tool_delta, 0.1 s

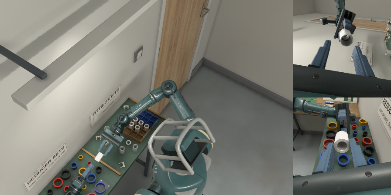R -117 1542 826, -52 36 -78, -85 -29 43, 30. L -169 1565 752, 53 -34 78, 3 93 38, 45. Base. Camera 1764, 6 78 62, 100 -8 0

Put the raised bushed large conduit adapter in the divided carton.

R481488473508488494489 L500500500501499447500 B500500500
